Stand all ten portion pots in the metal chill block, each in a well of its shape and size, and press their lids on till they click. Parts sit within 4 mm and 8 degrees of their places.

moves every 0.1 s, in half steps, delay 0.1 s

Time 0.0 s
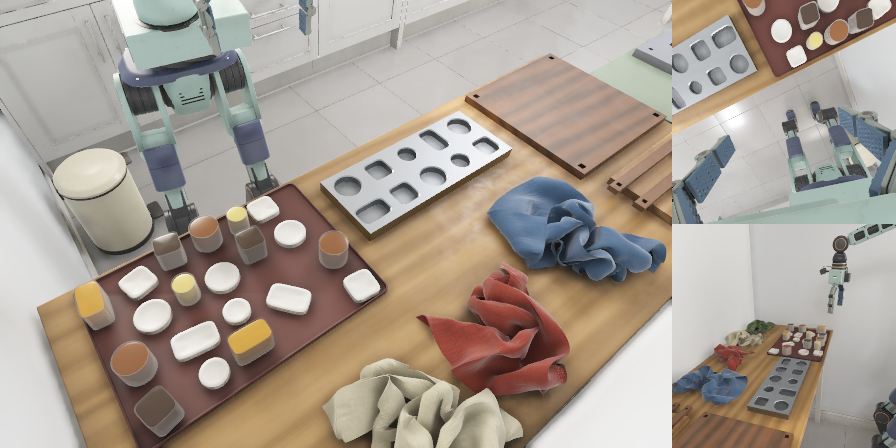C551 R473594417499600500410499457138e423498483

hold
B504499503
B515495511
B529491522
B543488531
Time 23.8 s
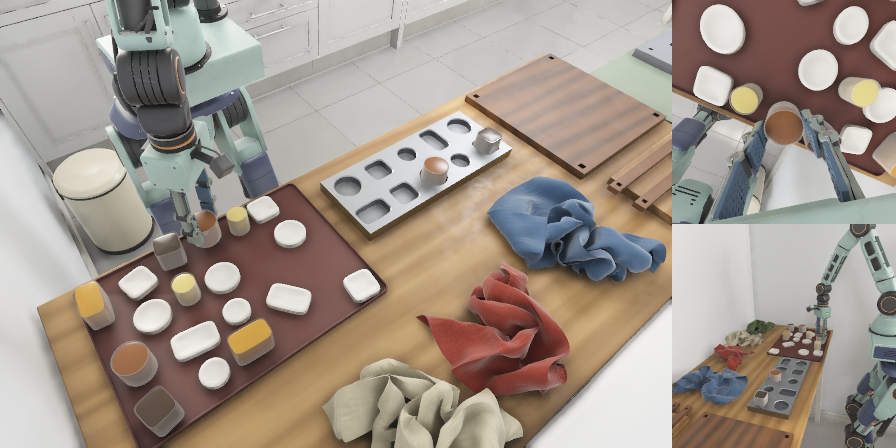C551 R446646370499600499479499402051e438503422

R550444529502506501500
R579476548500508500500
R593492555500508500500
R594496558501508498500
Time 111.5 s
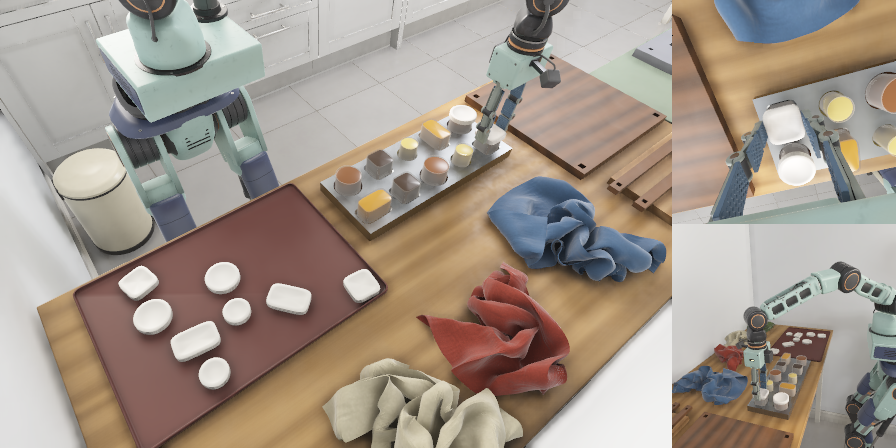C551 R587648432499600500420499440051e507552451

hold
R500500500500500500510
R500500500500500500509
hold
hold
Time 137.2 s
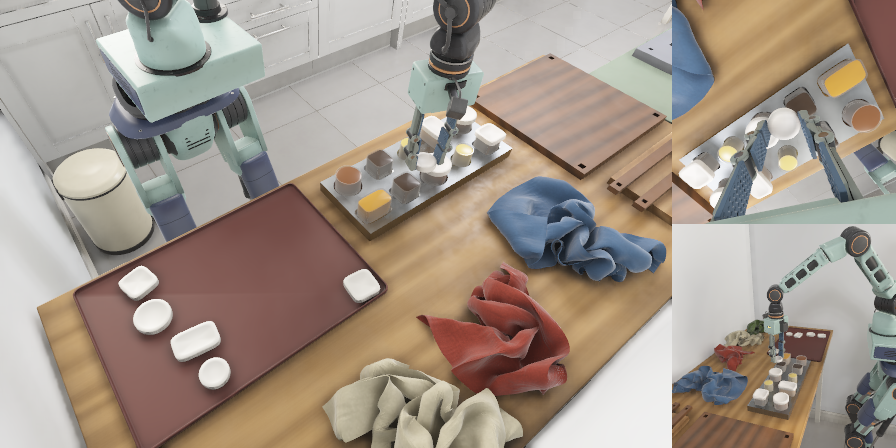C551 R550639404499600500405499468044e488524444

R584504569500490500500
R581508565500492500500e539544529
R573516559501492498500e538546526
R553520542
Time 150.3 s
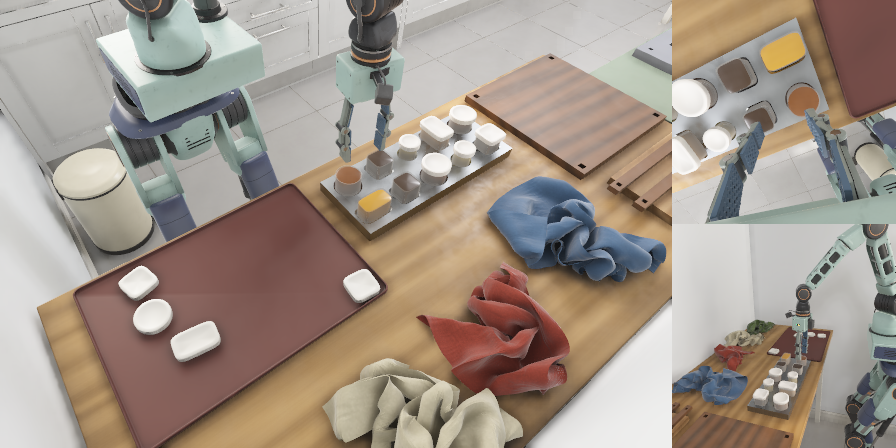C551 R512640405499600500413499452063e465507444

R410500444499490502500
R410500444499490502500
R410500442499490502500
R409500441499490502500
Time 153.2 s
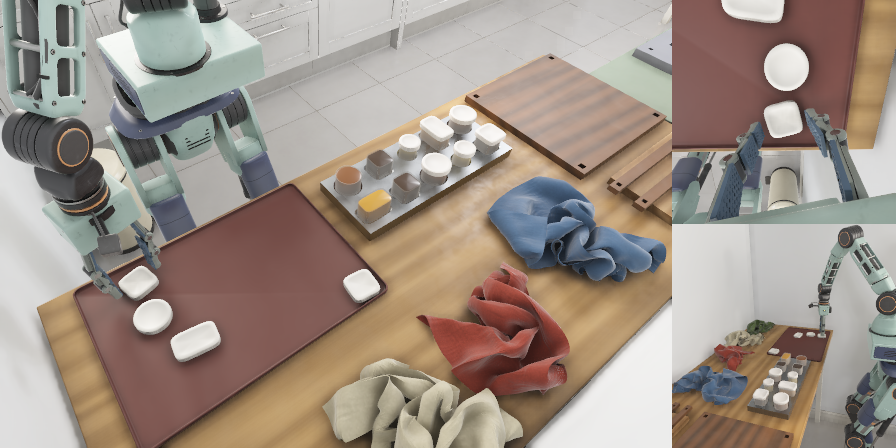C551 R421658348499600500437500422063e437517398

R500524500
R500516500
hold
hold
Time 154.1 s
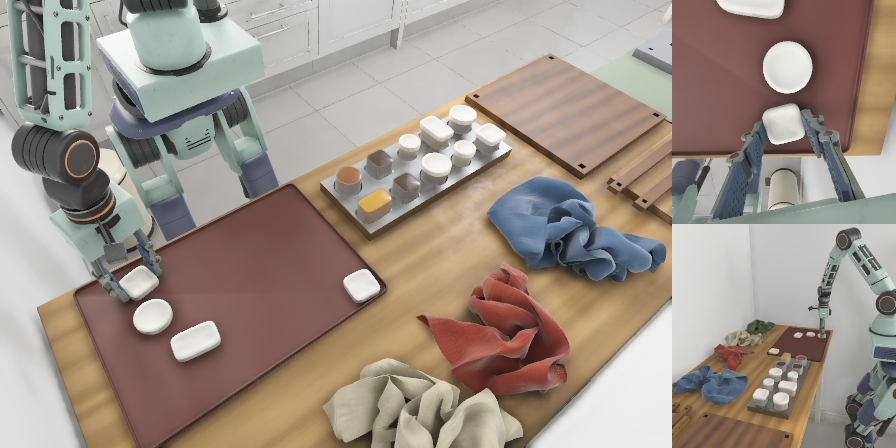C551 R421660348499600500437500422052e436519396

R500500500500500500490
R500496500500500500490
R502474501
R508450506
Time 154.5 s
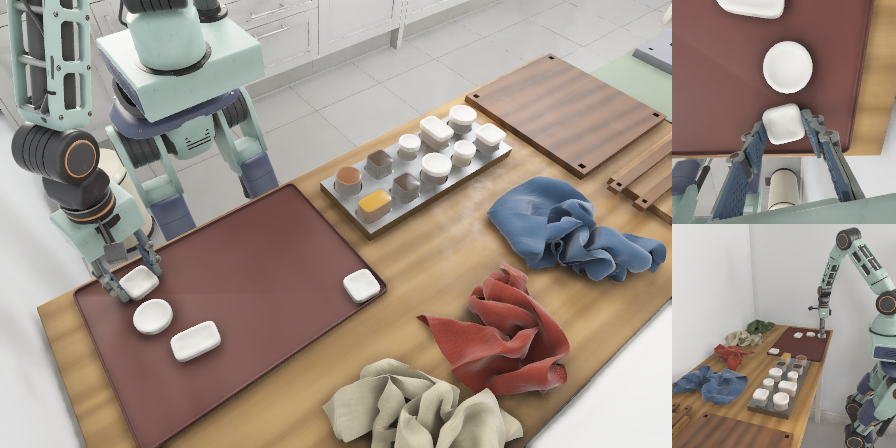C551 R421658348499600500437500422051e436517397

R529430519
R550426529500502500500
R569438541502506501500
R582458550503506499500
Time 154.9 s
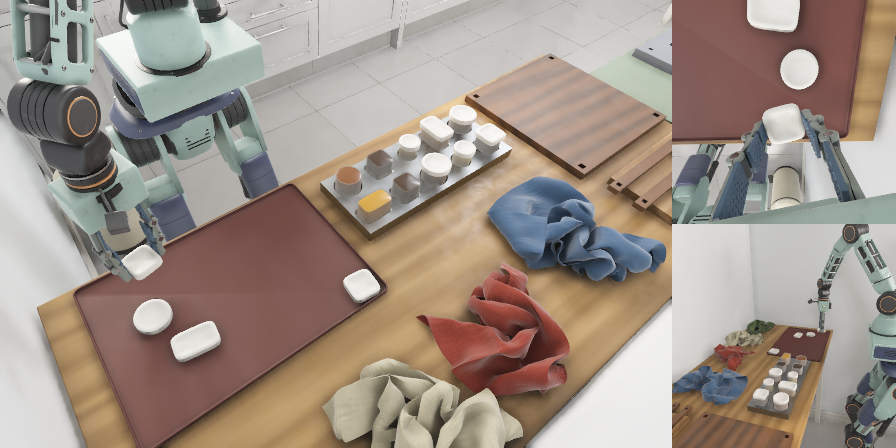C551 R431643354499600500435499424051e440508412

R589474555503506499500
R594484558501506498500
R594494558500506500500
R594498558502506501500
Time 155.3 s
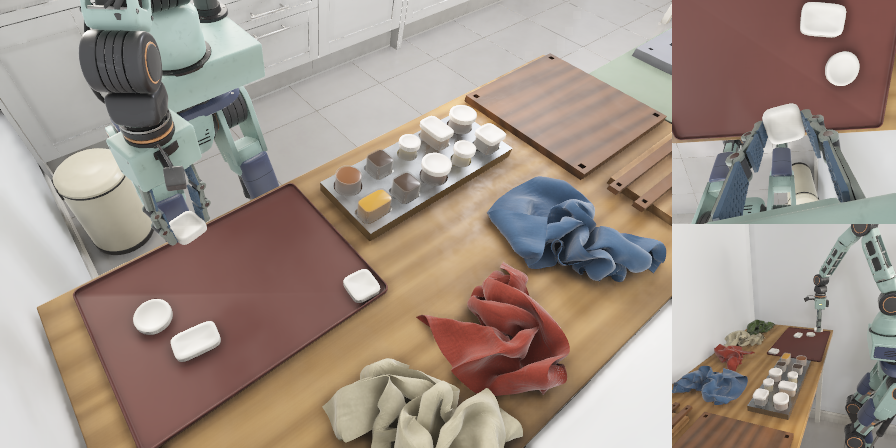C551 R448639365499600500432499426051e444504424

R594500558503508499500e527496536
R594500558501508498500e526496533
R594500558501506498500e525498530
R594500558501506498500
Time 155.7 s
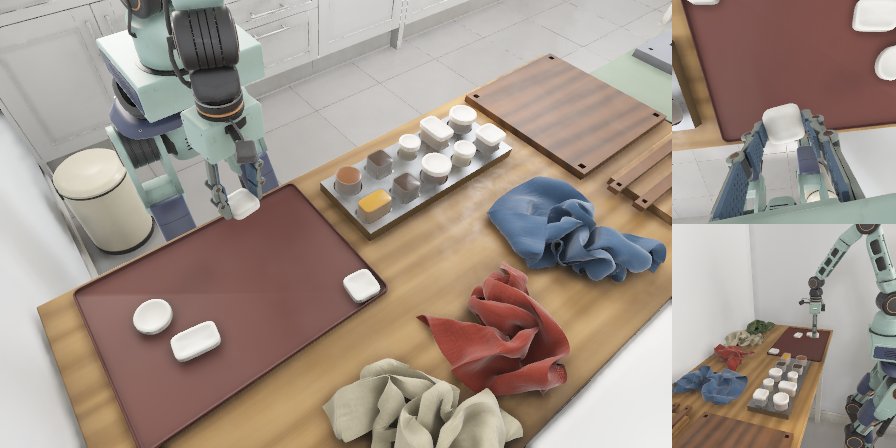C551 R471639379499600500428499431051e450503432

R594500558501506498500
R592500557501506498500
R594500558501506498500
R592500557501506498500
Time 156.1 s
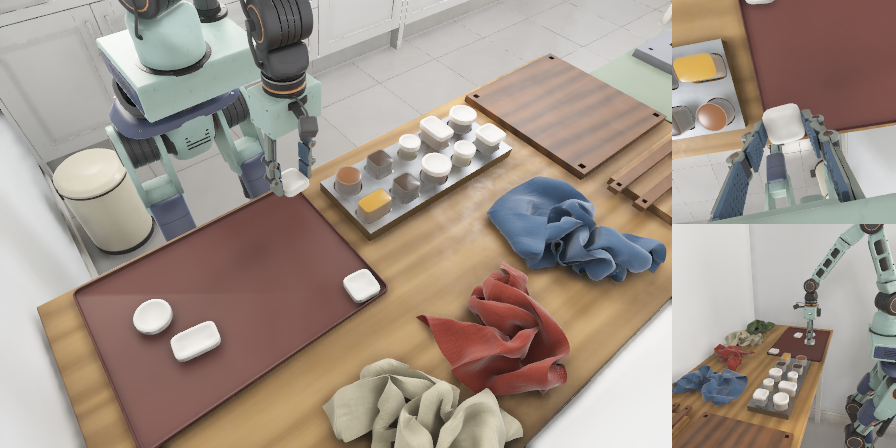C551 R489639390498600500425499434051e456504438

R596500559501508498500
R594502558501506498500
R591504559501506498500
R592506557501506498500
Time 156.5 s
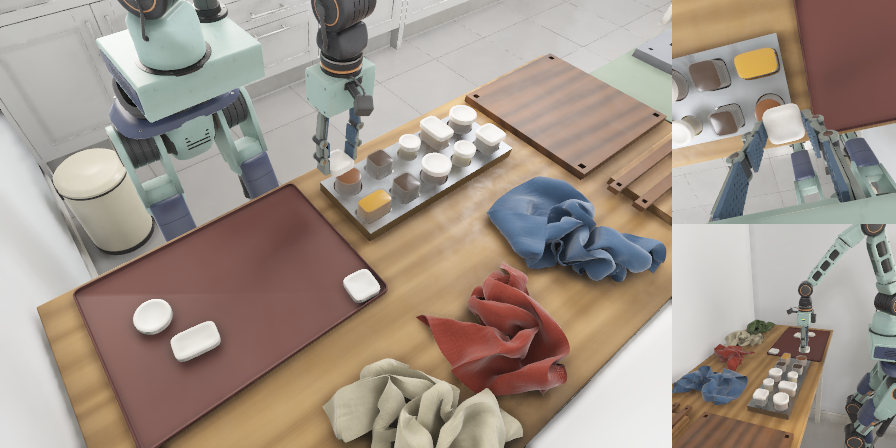C551 R510640403499600500422499438051e465507443

R583512553500506500500
R570518544
R541520525501502498500
R513518506
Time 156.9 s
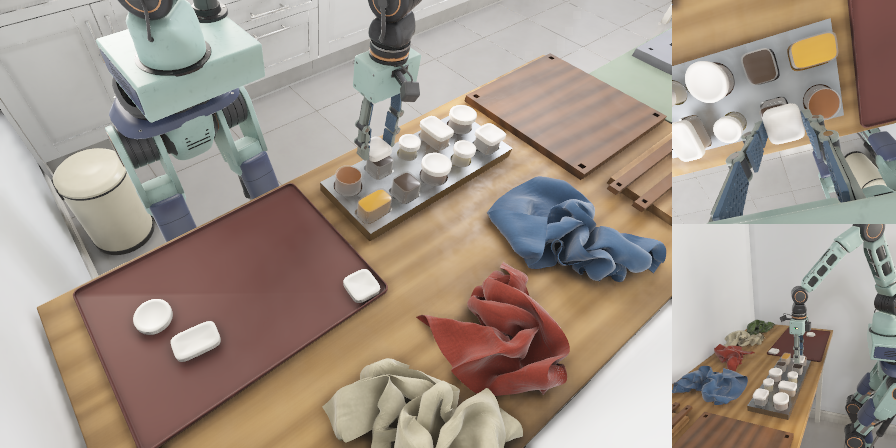C551 R527643413498600500420498440051e474512446

R500510500
R498504499
hold
hold
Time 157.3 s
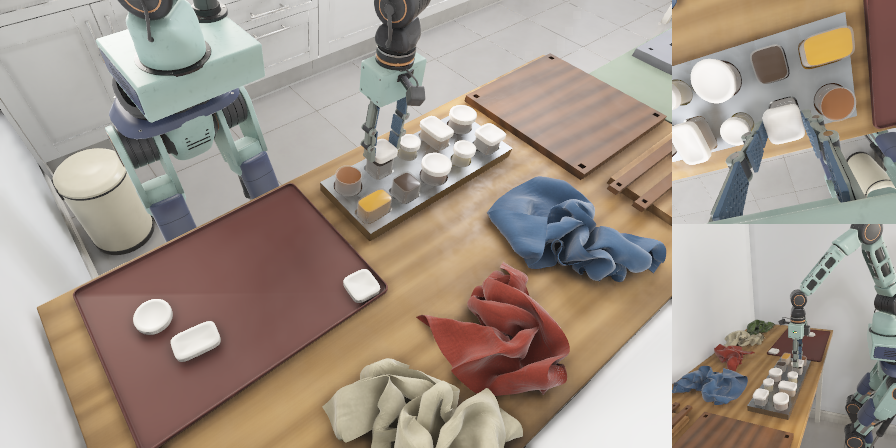C551 R527645414499600500419499441051e475512446

R498508499
R498514499e512508504
R498518499
R500516500
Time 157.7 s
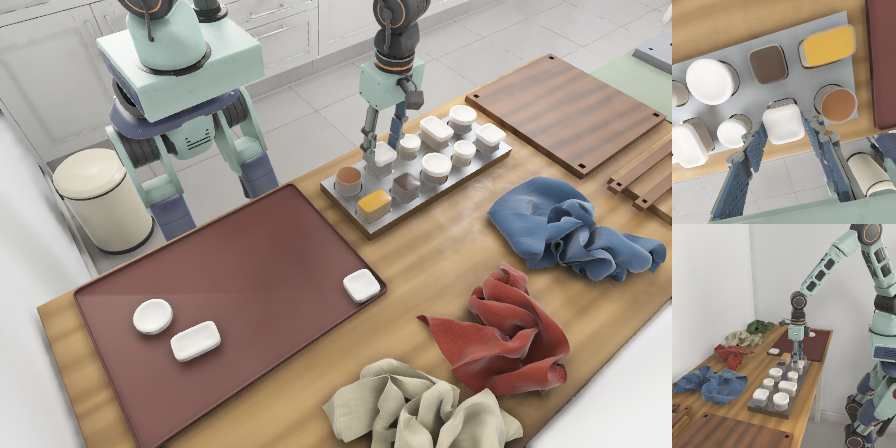C551 R527648413499600500419499441051e476514446

R500510500
hold
hold
R500500500500500500519
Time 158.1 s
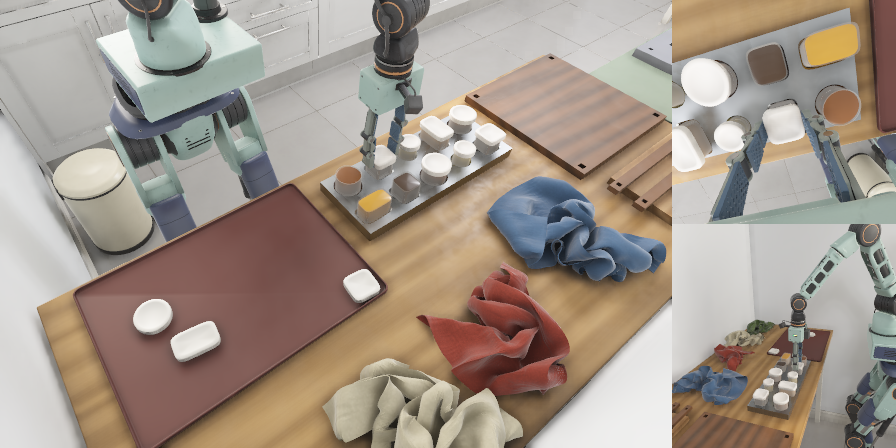C551 R527648413499600500419499441052e477514446

hold
hold
hold
R498496499
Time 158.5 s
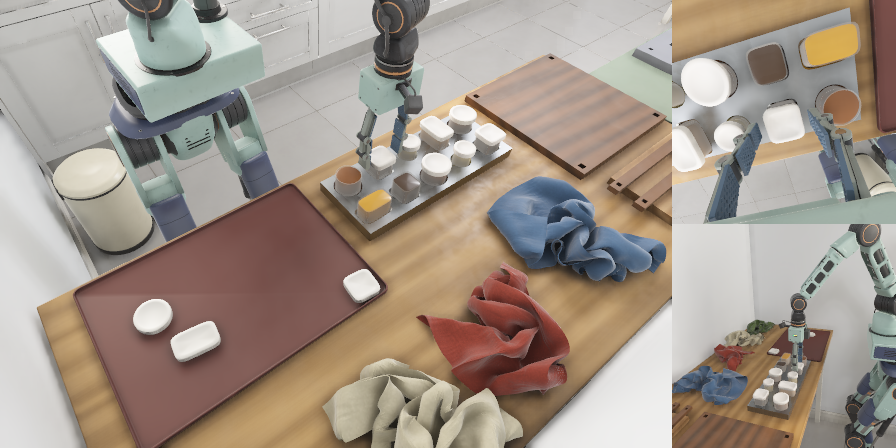C551 R527648413499600500419499441071e477514446

R499474497
R493454492
R464458469
R432476444
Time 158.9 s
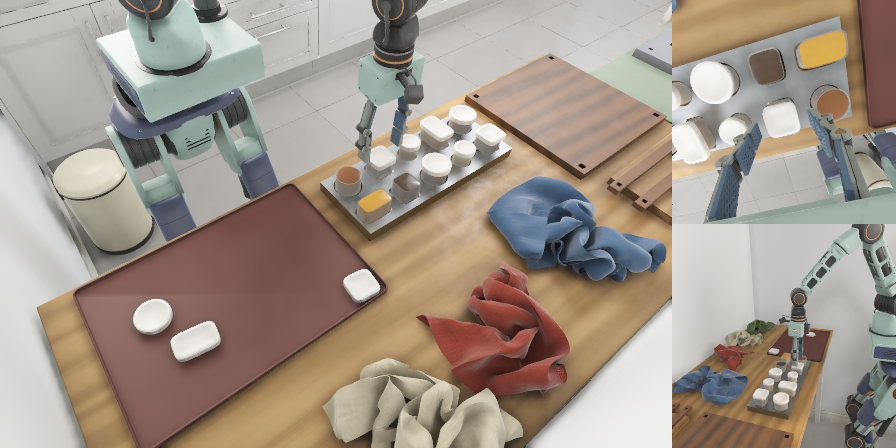C551 R521641409499600500419499441071e472510446

R415488429
R414494426
R417498429
R415500429
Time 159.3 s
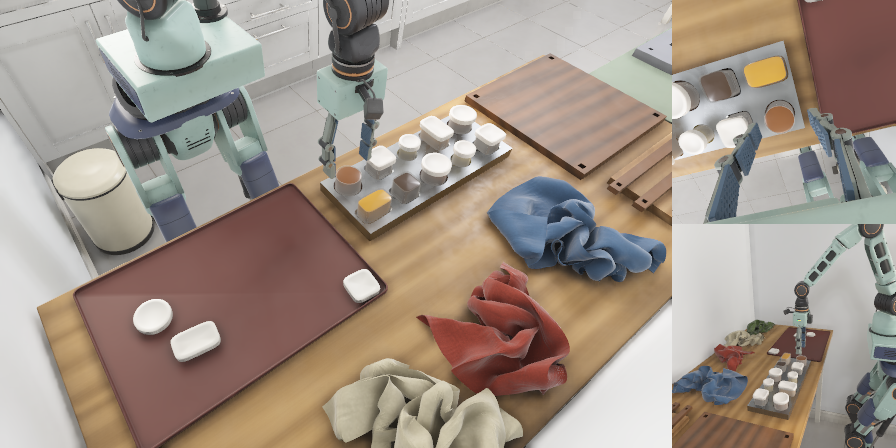C551 R503639393500600501420500441071e463507438

R413500428499498502500
R413500428
R418500428
R416500427
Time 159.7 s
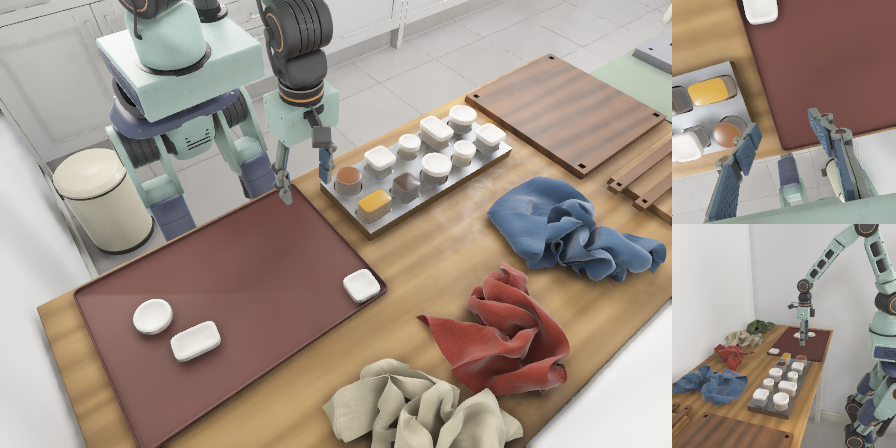C551 R486639379499600501420500440071e457506431

R415500429e485504468
R415500429e487506467
R413500428
R413500428
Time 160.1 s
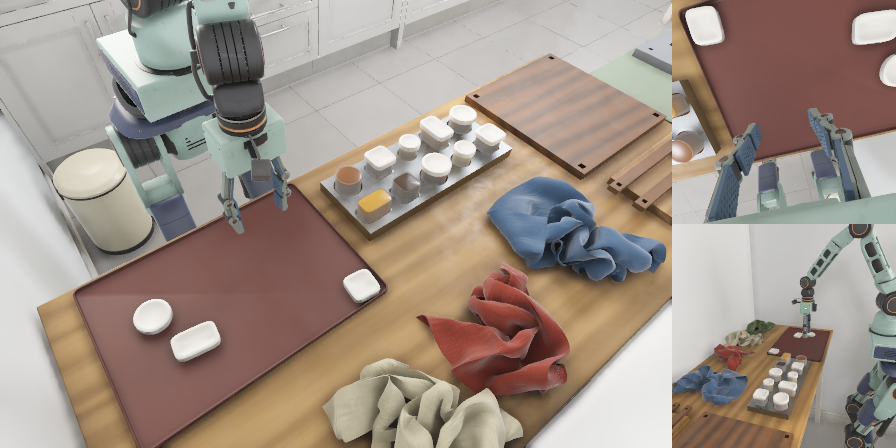C551 R465639361499600501420500440071e453507422

R415500429500498500500
R416502427
R418506428
R417512429497500501500
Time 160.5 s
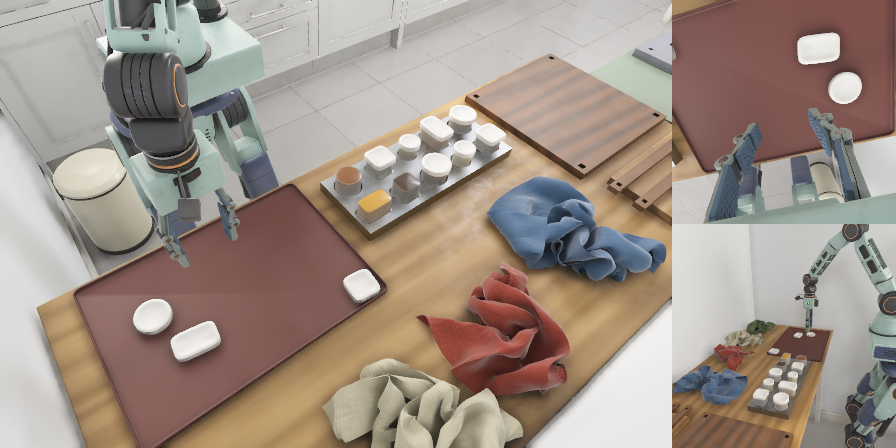C551 R449640347500600502421501439071e448511411

R416524431
R422536437
R440556450
R462566468
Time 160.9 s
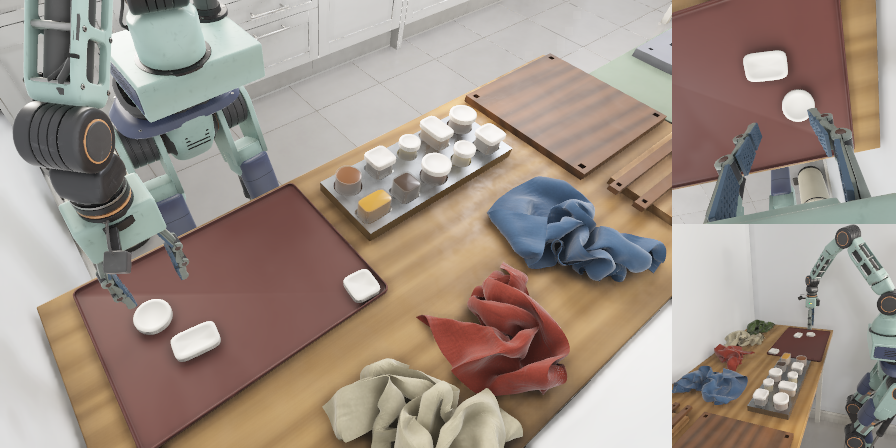C551 R433648334500600501421501439071e443519397

R483552485e504532466
R494528495
R500510500
R500504500
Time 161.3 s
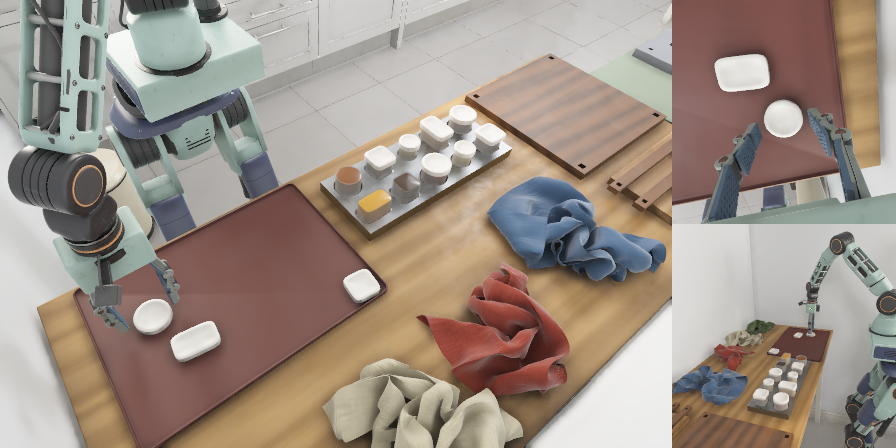C551 R430656332500600501421500439071e443524392

hold
hold
R502506501
R502514501
R502520501
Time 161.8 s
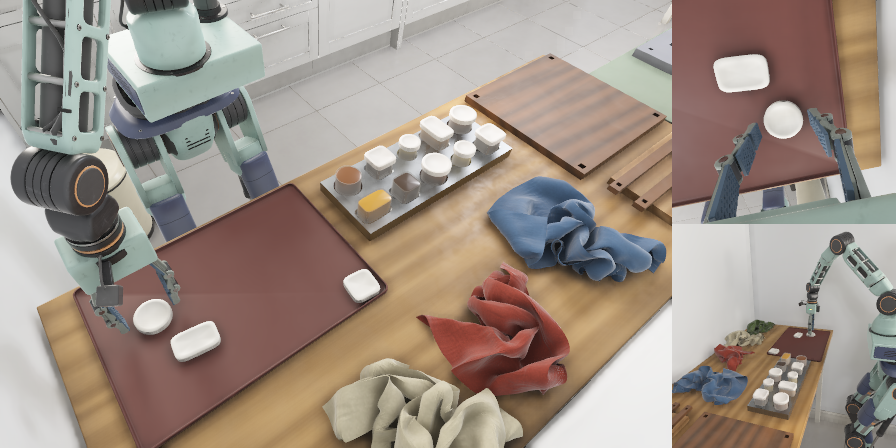C551 R430657332500600501421500439071e444524391

R500522500
R500516500
hold
hold
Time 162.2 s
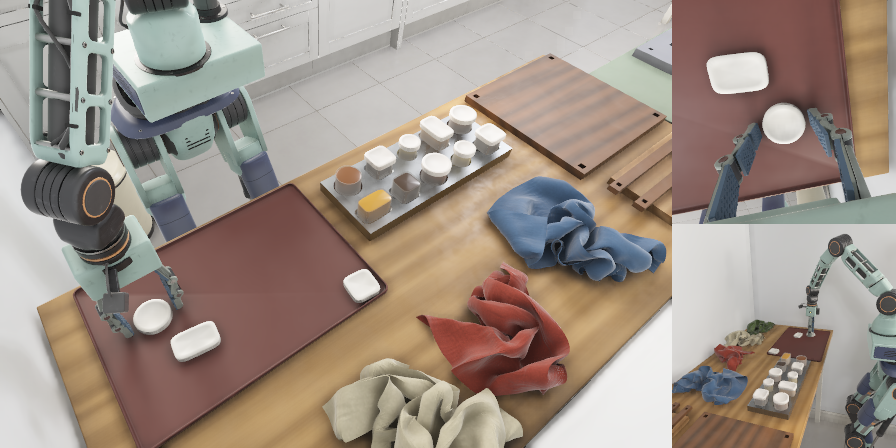C551 R431661332500600501421500439071e444526390

hold
R500500500500500500460
R500500500500500500460
R500500500500500500460
R500500500500500500460
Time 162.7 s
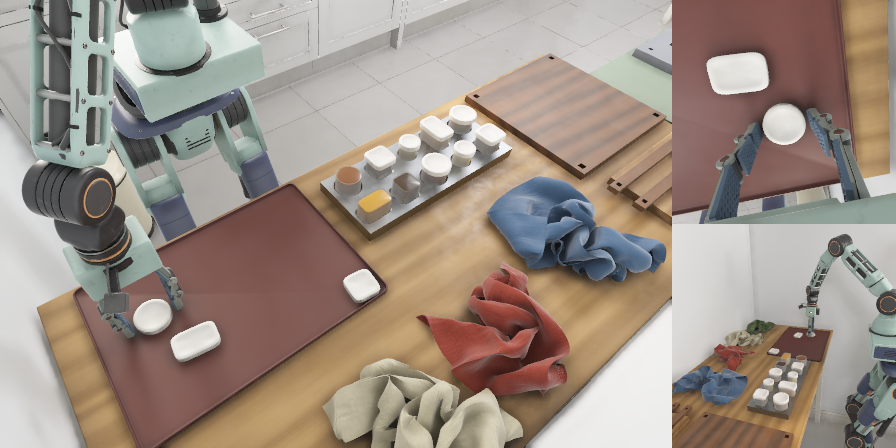C551 R431661332500600500421500439058e444526390

R500500500500500500490
R500500500500500500490
R502488501500500500490
R503464504
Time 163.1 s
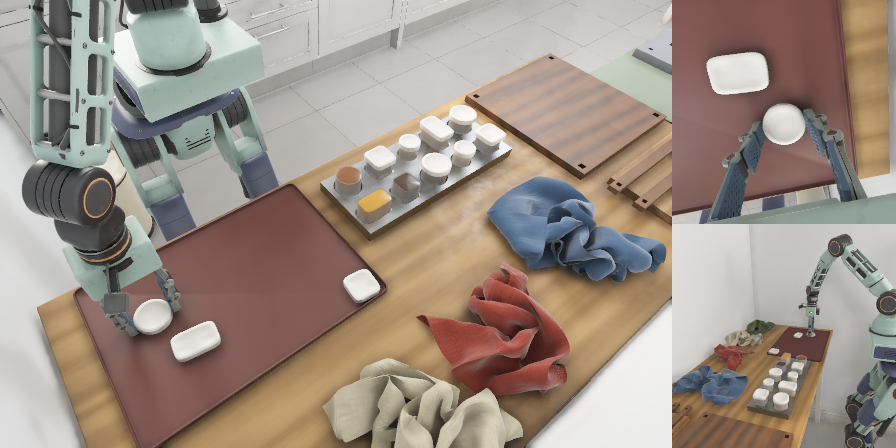C551 R431660332500600500421500439058e444525391

R513442513
R531428527
R548432542
R563446554
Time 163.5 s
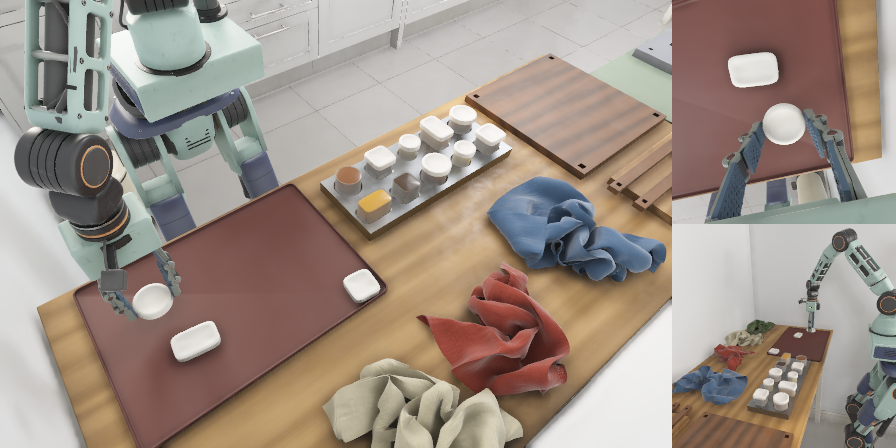C551 R435647336500600500421500439058e445516402

R570464562
R577476565
R579488566
R580494569
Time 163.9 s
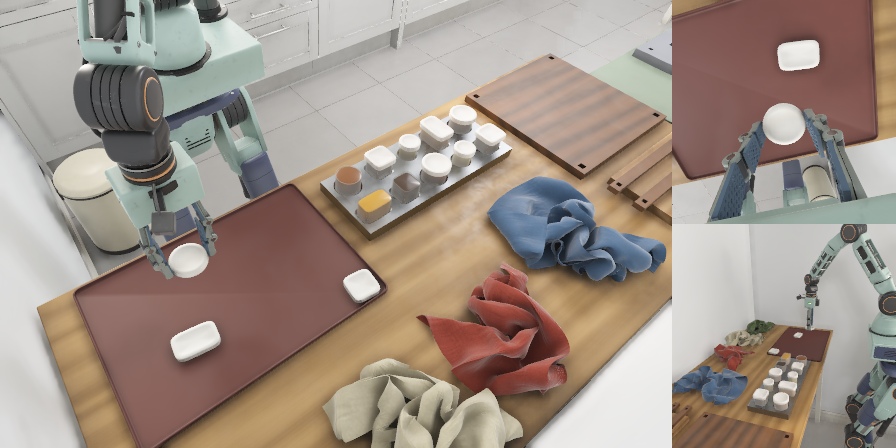C551 R453640352499600500421499439058e449509415

R578498568
R578500568
R578500568
R580500569
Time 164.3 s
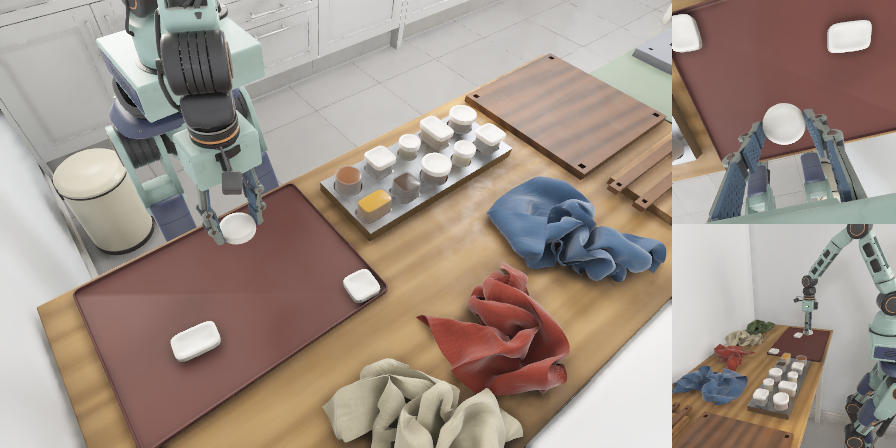C551 R468639365499600500421499439058e453506425

R580500569
R580500569e524498537
R580500569
R578502568
